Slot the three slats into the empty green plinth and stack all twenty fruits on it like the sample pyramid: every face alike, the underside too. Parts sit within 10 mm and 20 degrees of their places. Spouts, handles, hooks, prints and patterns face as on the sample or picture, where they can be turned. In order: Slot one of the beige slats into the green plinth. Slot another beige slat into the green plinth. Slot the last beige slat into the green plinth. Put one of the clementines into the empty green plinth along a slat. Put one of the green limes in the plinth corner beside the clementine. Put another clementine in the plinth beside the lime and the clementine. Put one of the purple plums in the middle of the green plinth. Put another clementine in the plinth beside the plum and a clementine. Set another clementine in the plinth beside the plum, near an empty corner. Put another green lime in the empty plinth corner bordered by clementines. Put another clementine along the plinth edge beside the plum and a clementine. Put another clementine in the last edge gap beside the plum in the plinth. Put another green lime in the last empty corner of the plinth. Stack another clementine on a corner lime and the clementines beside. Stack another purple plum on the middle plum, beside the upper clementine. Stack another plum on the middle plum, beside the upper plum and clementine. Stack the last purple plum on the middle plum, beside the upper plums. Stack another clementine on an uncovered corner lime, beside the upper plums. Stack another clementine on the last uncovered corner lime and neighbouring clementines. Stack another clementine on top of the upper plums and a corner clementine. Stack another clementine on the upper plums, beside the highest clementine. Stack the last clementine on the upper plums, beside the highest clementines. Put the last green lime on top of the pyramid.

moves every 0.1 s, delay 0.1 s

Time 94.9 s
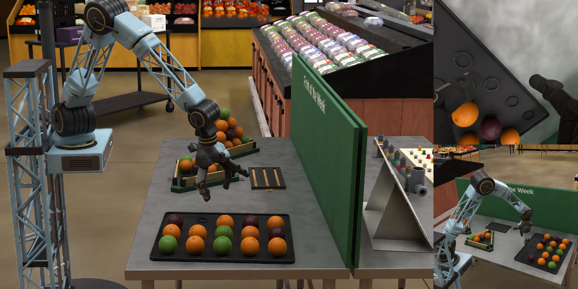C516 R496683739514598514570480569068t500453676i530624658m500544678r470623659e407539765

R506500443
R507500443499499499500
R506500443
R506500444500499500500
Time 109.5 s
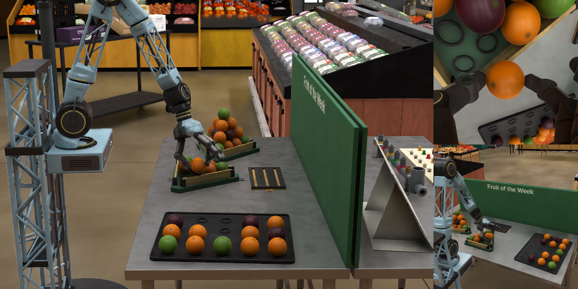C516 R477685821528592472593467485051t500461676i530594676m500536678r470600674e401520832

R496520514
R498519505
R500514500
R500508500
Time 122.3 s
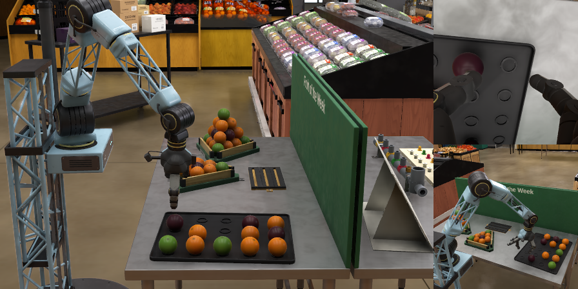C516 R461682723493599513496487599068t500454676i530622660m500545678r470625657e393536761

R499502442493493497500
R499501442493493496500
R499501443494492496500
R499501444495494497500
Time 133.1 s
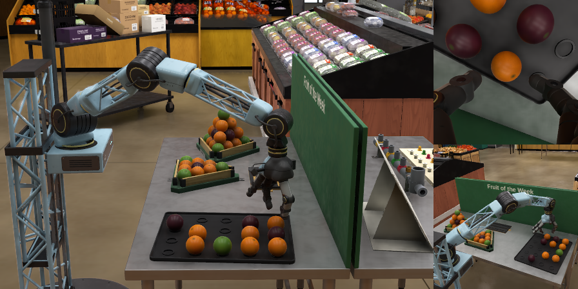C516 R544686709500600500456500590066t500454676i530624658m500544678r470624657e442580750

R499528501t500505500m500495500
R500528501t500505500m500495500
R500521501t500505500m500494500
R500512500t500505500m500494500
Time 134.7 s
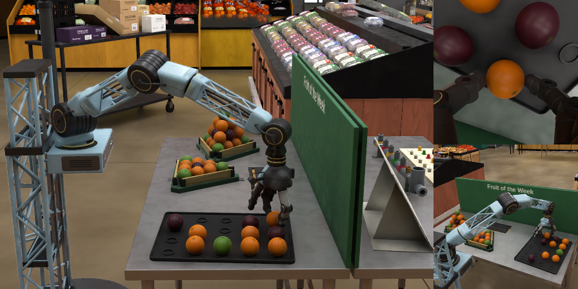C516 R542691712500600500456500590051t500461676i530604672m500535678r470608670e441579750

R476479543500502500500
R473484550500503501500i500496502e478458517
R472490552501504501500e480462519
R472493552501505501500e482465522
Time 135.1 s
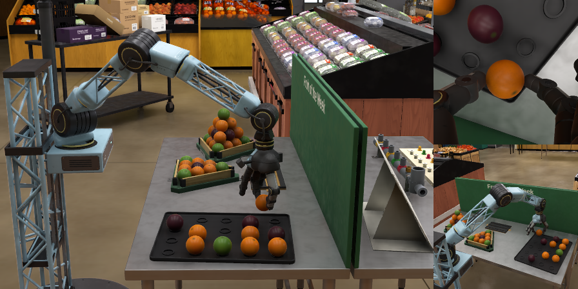C516 R532684731500600499460500592051t500461676i530599675m500535678r470606672e433561758

R472494553501505500500i500498501e483467524
R472494553501505500500
R471494552501506501500
R471494552501506501500
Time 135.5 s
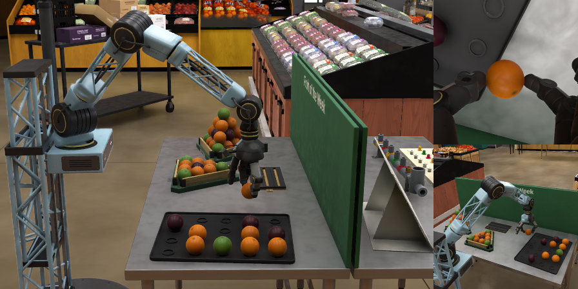C516 R521682752500600500467500594051t500461676i530597676m500535678r470606672e426548768

R472494553500506501500
R472494552500505501500
R472494552501505501500
R472494552501506500500
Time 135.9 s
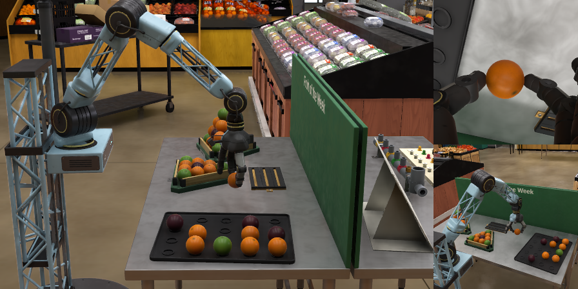C516 R510680773500600499474501597051t500461676i530597676m500535678r470606672e420538780

R472493552501506500500
R472493553501506501500
R472494553501505501500
R471495552500505501500
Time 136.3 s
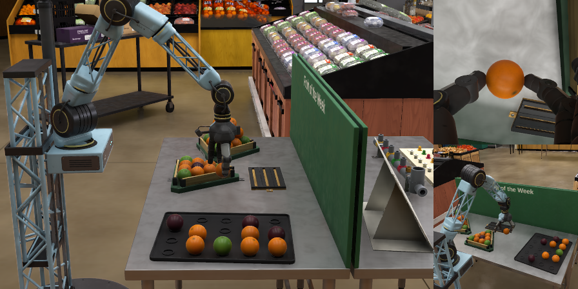C516 R499677795500600500483500598051t500461676i530597676m500535678r470606672e414530792

R471494553500505500500
R472494553501506500500
R472494552501506501500
R472494552501506501500
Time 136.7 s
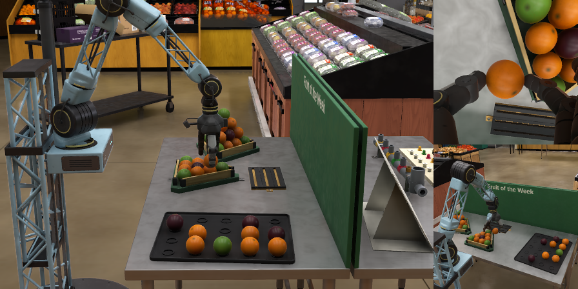C516 R488675816500600499491501600051t500461676i530597676m500535678r470606672e407524804

R472494552501505501500
R471495552501504500500
R472496550500503500500
R474498548500502501500
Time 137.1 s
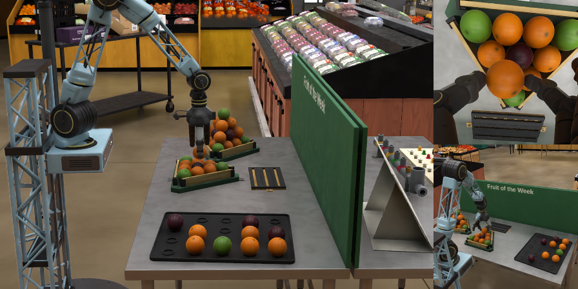C516 R477673837500600499497501600051t500461676i530597676m500535678r470606672e400520814

R477502542
R481508535
R487513524501500500500
R493519512
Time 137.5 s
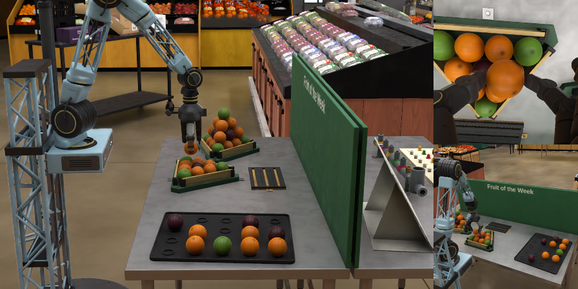C516 R469676852500600499498501600051t500461676i530597676m500535678r470606672e400520819

R498518503
R500514500
R500507500
hold
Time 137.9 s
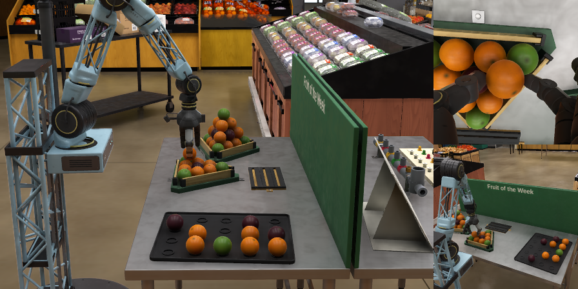C516 R469682853500600500498500600051t500461676i530597676m500535678r470606672e405522819

hold
Rt500503499m500496499
R500500499t500499500m500499500
Rm500501500
R500499500t500499500
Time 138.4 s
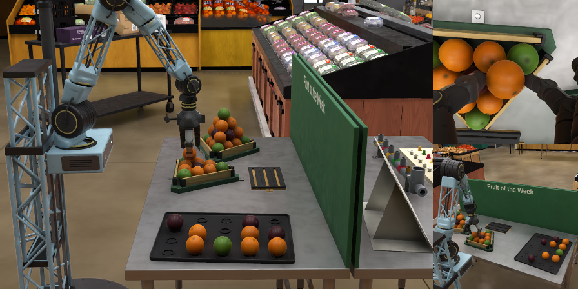C516 R469682853500600500498500600053t500460676i530597676m500537678r470606672e405522819

R499496500t500499500m500501500
R499490499t500498500
R500480497t500494500i500502499m500505500r500501499
R500472493t500493500i500514492m500507500r500510493
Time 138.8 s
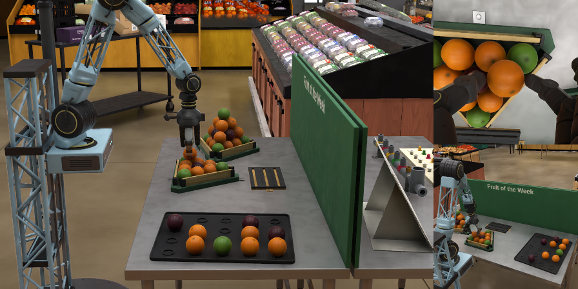C516 R469678852500600500498500600057t500458676i530597676m500538678r470606672e401520819

R500471481t500495500i500517490
R499475466i500516490r500511492
R499485452i500514490r500508493
R499494444i500511491r500507494
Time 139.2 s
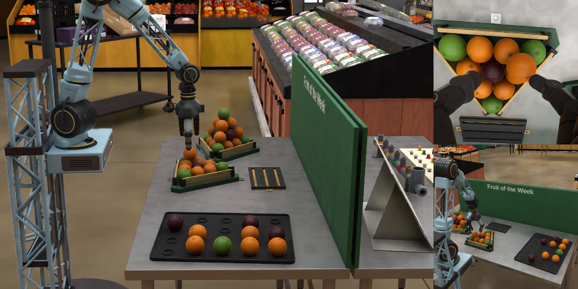C516 R468668840500600500498500600067t500454676i530616664m500544678r470617663e389517819

R499502441i500508493r500507494
R498506441
R497508441i500505496
R498508442r500501499
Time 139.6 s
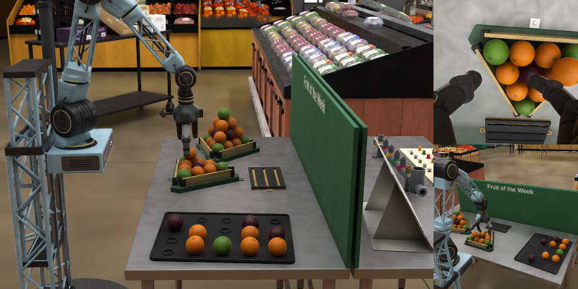C516 R467670817499600501498499600067t500454676i530621660m500544678r470624657e387517814

R499507441
R498507441i500501499e504503479
R498507442
R498508442
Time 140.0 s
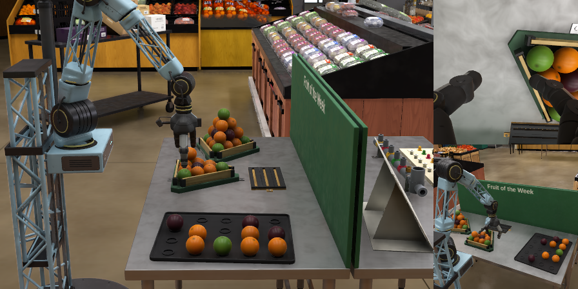C516 R466673793499600501498499600067t500454676i530625657m500544678r470625657e389518806

R498507442
R498507441
R498507441
R498508442
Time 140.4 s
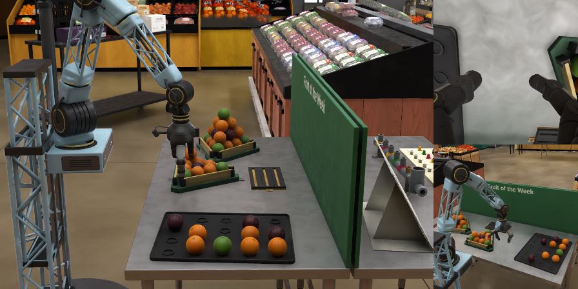C516 R465676770499600501498499600067t500454676i530625657m500544678r470625657e392521796

R498508442
R498507442
R498507442
R498507442
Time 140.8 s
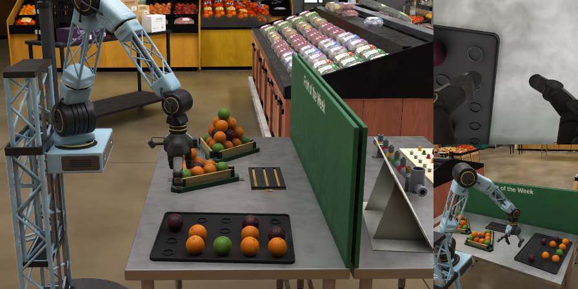C516 R463679746499600501498499600067t500454676i530625657m500544678r470625657e394525784

R498507444
R499507447
R499507454
R499506461
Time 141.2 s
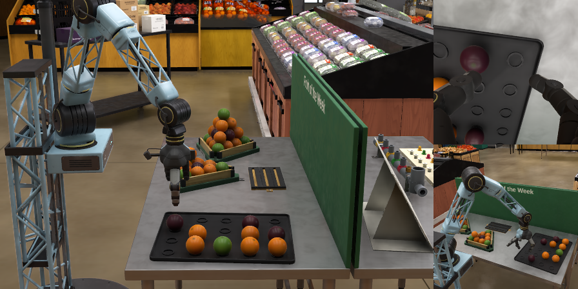C516 R462682725499600501498499600067t500454676i530625657m500544678r470625657e396531772

R499506469
R499506476
R499507486
R500506494
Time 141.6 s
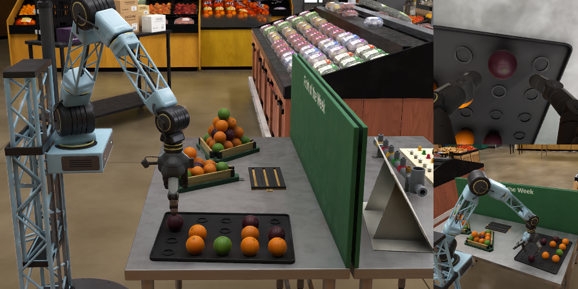C516 R462684715499600501498499600067t500454676i530625657m500544678r470625657e397534765

R500504500
hold
hold
hold
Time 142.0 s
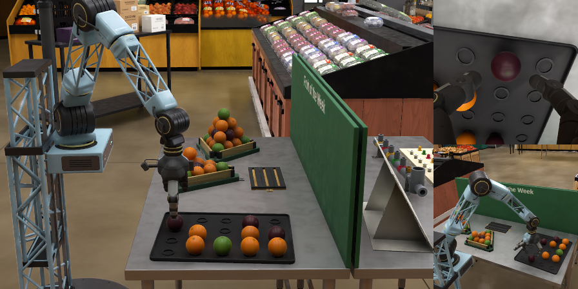C516 R462686714500600500498500600067t500454676i530625657m500544678r470625657e397535765

R500513500t500502500m500498500
R500526500t500505500m500495500
R500531501
R501525500t500505500m500495500
R500515501t500505500m500495500
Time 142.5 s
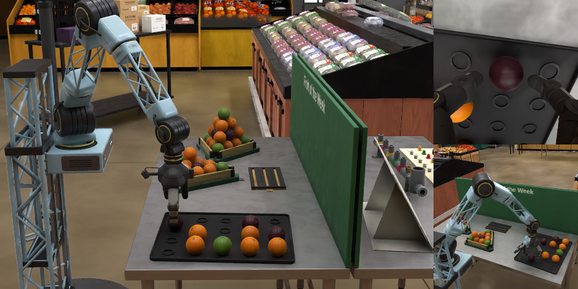C516 R462695715499600501498499600060t500457676i530625657m500540678r470625657e401539760

R500509500t500505500m500495500
Rt500505500m500495500
Rt500501500m500499500
Rt500503500i500498502m500494499r500498502
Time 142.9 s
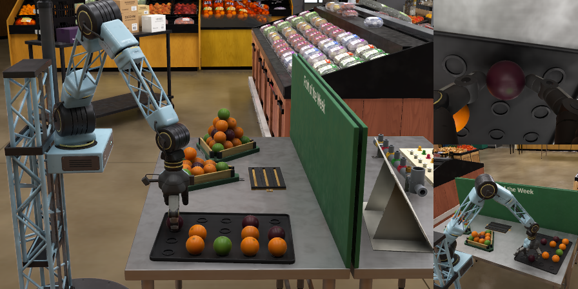C516 R462698715500600500498500600053t500461676i530625657m500537678r470625657e402540759

Rt500505499i500493506m500490498r500493506
Ri500493506
Rt500507499i500492506m500490498r500492506
R500496500i500492506r500492506
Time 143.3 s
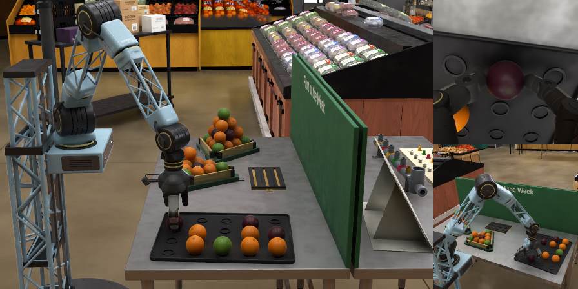C516 R462698715500600500498500600050t500462676i530619662m500535678r470619662e402540759

R500490500i500492506r500492506
R500480504i500492505r500492505
R501474511i500492505r500492505
R504471526i500492505r500492505
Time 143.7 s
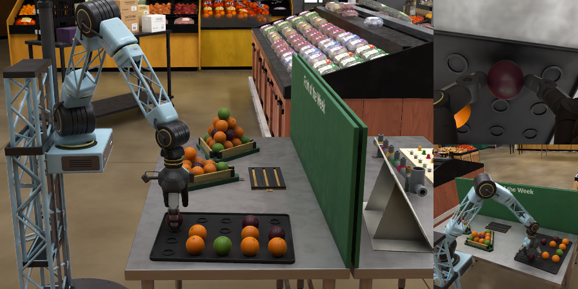C516 R462693716500600500498500600049t500463676i530609669m500535678r470609669e399537763

R506475541i500492505r500492505
R507480552i500493504r500492504
R507485556
R507488557
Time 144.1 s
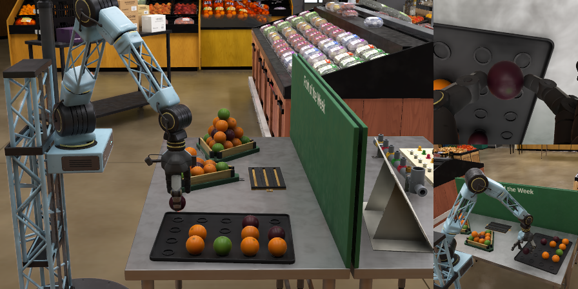C516 R464684732500600500498500600048t500463676i530600674m500535678r470599674e397529776

R508490558i500498501r500496501
R508491558
R508491558
R507491558
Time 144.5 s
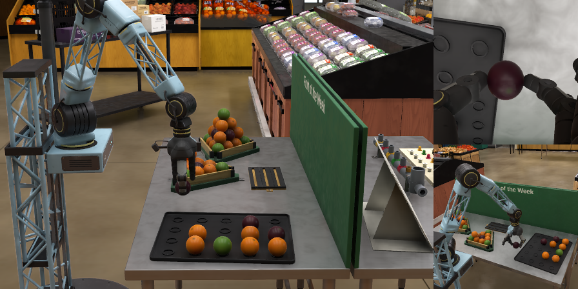C516 R468680752500600500498500600048t500463676i530598675m500535678r470595676e397525786

R507490558
R507491558
R508491558
R508491558
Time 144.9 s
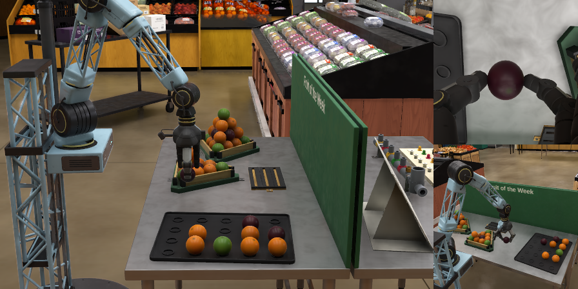C516 R471676778500600499498501600048t500463676i530598675m500535678r470594676e395521800

R507491558
R507491558
R508491558
R508491558
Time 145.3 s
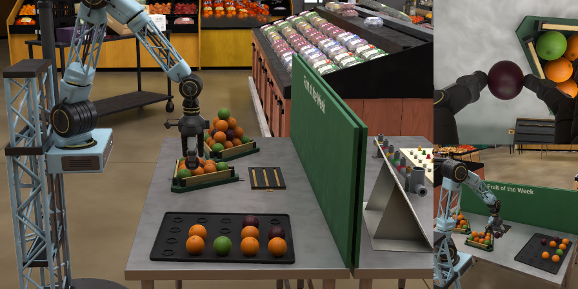C516 R474673799499600499498501600048t500463676i530598675m500535678r470594676e395520806

R507491558
R507491558
R508493557
R508499555
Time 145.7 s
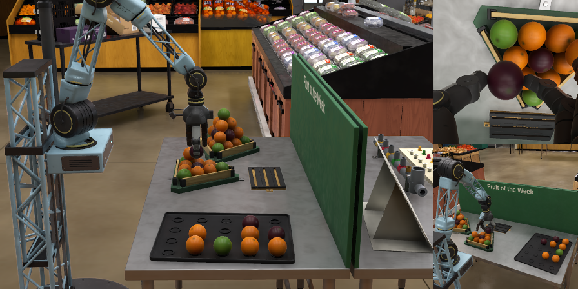C516 R478669825500600499498501600048t500463676i530598675m500535678r470594676e396519814

R506506551
R504516539
R503525526e527510499
R501528512
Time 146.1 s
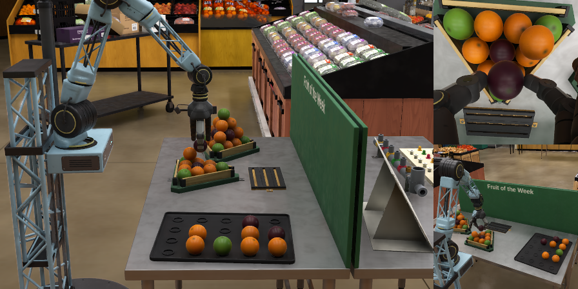C516 R481673843499600499498501600048t500463676i530598675m500535678r470594676e405522817

R501524504
R500516500
R500510499
R500505500
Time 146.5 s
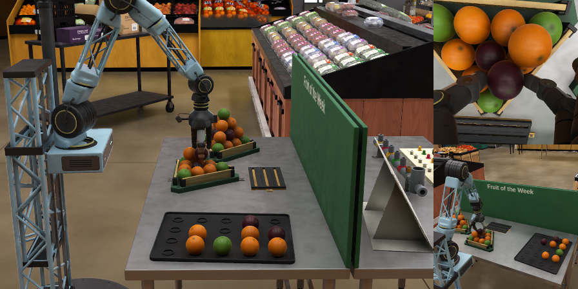C516 R481681846499600500498500600048t500463676i530598675m500535678r470594676e412525816

hold
hold
hold
R500499499t500504499m500494499
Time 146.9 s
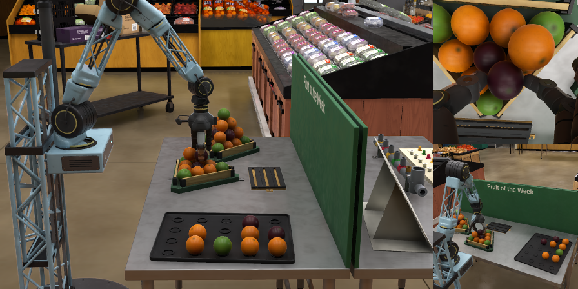C516 R481682846500600500498500600048t500463676i530598675m500535678r470594676e412525816

R500498500t500501500m500498500
Rt500499500m500501500
R500498500
R500495500t500499500m500501500
R500490499t500499500
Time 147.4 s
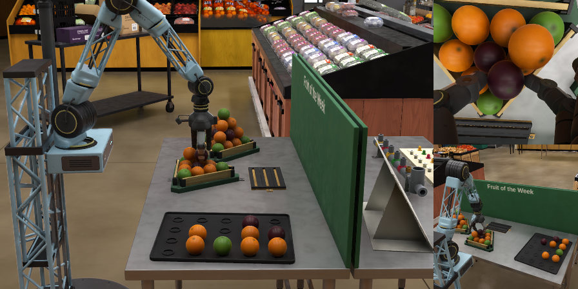C516 R481682845500600500498500600052t500462676i530598675m500537678r470594676e411524816

R501480497t500497500i500502499m500503500r500502499
R503472493t500492500i500510494m500507500r500511495
R507471479t500491500i500516491m500508500r500516491
R511475465500499500500t500494500i500516490r500521488
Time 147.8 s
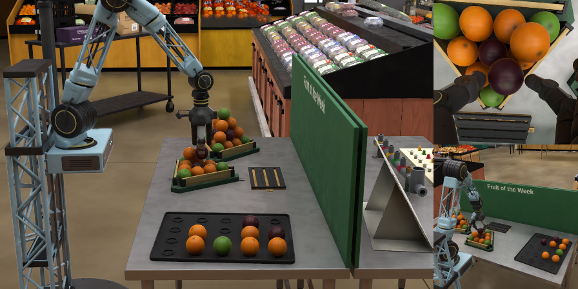C516 R482673844500600500498500600060t500457676i530603673m500541678r470600673e404521815

R516486452500497500500i500514490m500502500r500519488
R518495446500496500500i500510492r500514490
R519504444500495501500i500509493r500507494
R520506443499494500500
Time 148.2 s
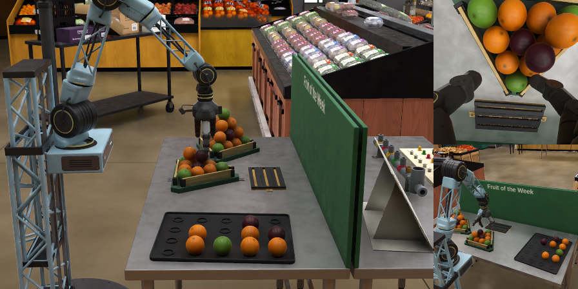C516 R488668824500600500493500600068t500453676i530620661m500544678r470621660e403522808

R519507443499494500500i500503497r500503497
R519507444499494500500r500503497
R518508443500494500500i500503497r500504496
R518508443500494499500
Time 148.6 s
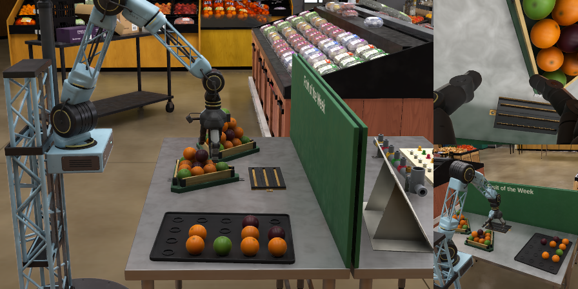C516 R494671804499600500486500599068t500453676i530622660m500544678r470622660e407525801

R518507444499494499500
R519507445499494499500
R519507444499494500500
R518507443499494500500
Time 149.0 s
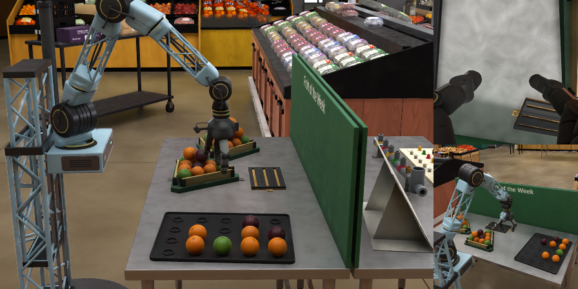C516 R502674779499600501476499597068t500453676i530622659m500544678r470622660e414532786

R518507443499494500500
R519508445499494499500
R519508444500494499500
R519508444500494499500
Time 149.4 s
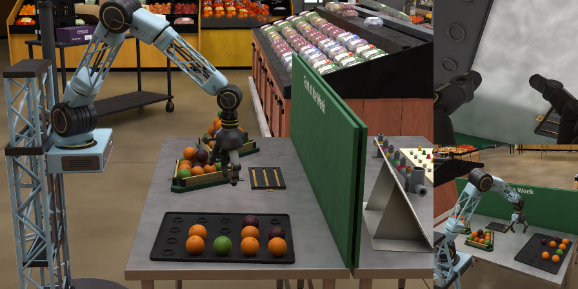C516 R509677756499600500468499595068t500453676i530622659m500544678r470622660e419540773

R519507444499494499500
R518507445499494500500
R518507447499494500500
R517508448499495499500
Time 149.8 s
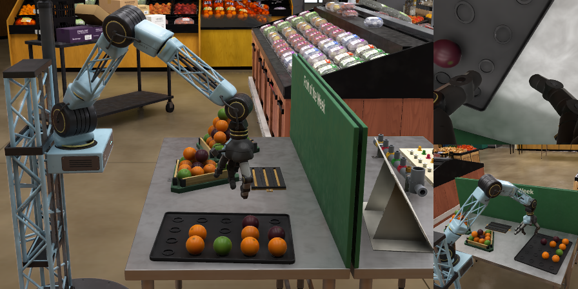C516 R516680733499600501460499591068t500453676i530622659m500544678r470622660e424551761

R515507455499497499500
R512506461
R510506470
R508507477
